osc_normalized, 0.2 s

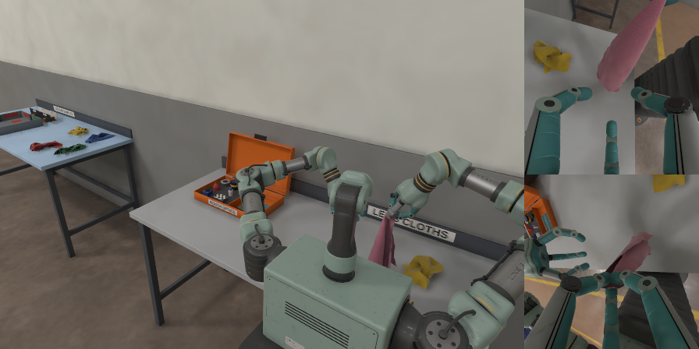R 458 18 375, 10 46 -88, -65 -64 -40, 0, tips 0 -9 144, 6 2 144, -7 4 144. L 487 149 298, -14 -66 -74, -73 -44 53, 64, tips 0 40 146, 35 -20 146, -34 -20 146. Base. Camera -547 -220 966, 72 54 -43, 60 -80 1

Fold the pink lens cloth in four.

[0.000, 0.000, 0.000, 0.000, 0.000, 0.000, 1.00, 0.000, 0.000, 0.000, 0.000, 0.000, 0.000, 0.000, 0.000, 0.000, 0.006, 0.046, 0.013, -0.002, 0.030, 0.022, 0.10, 0.000, 0.000, 0.000, 0.000, 0.000, 0.000, 0.000, 0.000, 0.000, 0.000, 0.000, 0.000]
